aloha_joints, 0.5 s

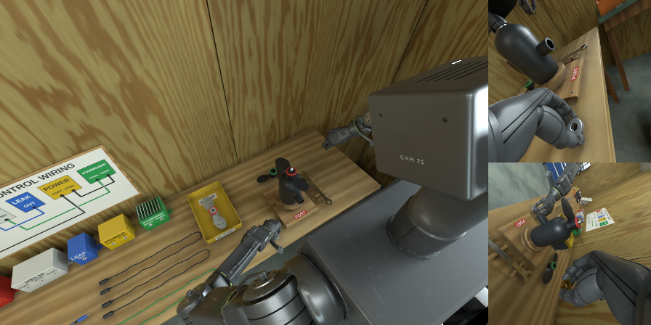R joints 55 76 -80 98 122 -32 -96, 495 -324 228, 44 0 -90, 16 98 7, 11, tips 12 28 104, 20 51 105, 5 52 105, -8 36 47, -19 35 43. L joints 24 34 -77 93 31 -29 13, 358 27 14, -5 -9 -99, -58 81 -4, 24, tips 12 -15 106, 18 -52 106, 3 -51 106, -11 -51 102, -23 -54 92. Torso joints 875. Base. Camera 32 244 976, 60 -23 -77, -47 -88 -10
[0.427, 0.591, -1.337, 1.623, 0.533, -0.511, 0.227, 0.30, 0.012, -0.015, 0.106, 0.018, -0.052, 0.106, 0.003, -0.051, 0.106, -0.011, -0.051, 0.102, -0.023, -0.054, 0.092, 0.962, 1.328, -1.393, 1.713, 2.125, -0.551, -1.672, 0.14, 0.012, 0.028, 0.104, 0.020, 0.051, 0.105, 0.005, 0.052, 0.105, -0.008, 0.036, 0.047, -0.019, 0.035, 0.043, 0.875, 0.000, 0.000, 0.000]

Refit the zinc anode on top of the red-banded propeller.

[0.425, 0.588, -1.339, 1.611, 0.534, -0.494, 0.222, 0.07, 0.015, -0.046, 0.096, 0.017, -0.038, 0.100, 0.003, -0.045, 0.102, -0.011, -0.045, 0.102, -0.023, -0.047, 0.092, 0.962, 1.328, -1.392, 1.711, 2.127, -0.553, -1.674, 0.00, 0.012, 0.037, 0.102, 0.019, 0.047, 0.104, 0.005, 0.046, 0.103, -0.008, 0.036, 0.048, -0.018, 0.035, 0.043, 0.874, 0.000, 0.000, 0.000]
